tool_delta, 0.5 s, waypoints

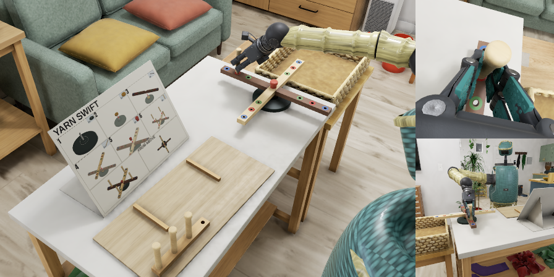R 126 944 1426, -51 76 40, 63 1 77, 16. Base. Camera 1051, 0 68 73, 100 -1 0

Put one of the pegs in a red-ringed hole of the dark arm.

R496500504500499499492 B500500500
